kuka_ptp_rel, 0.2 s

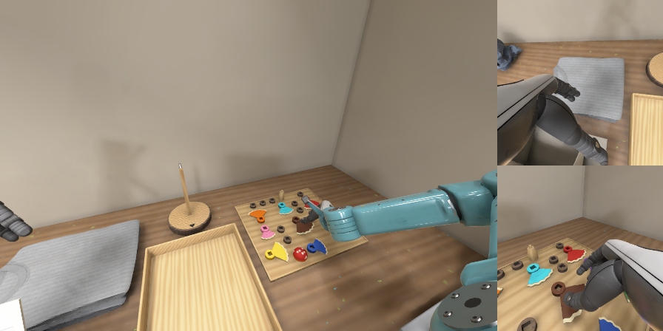R joints 36 94 -59 127 13 -67 161, 453 -505 66, 62 6 -79, 13 -99 3, 24, tips 15 20 124, 15 74 126, 7 44 74. L joints 95 20 -47 76 64 -115 76, 586 132 284, -31 -40 -86, -79 -40 47, 96, tips 15 12 123, 21 -106 124, 4 -106 125. Torso joints 229. Base. Head -36 28. Camera 175 -53 530, 72 -51 -47, -58 -81 0

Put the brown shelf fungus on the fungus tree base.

R: PTP_REL {A1 -0.50, A2 1.57, A3 -0.58, A4 -2.00, A5 -0.98, A6 5.40, A7 -0.53}
L: PTP_REL {A1 0.00, A2 0.00, A3 0.01, A4 0.06, A5 0.01, A6 -0.03, A7 0.04}
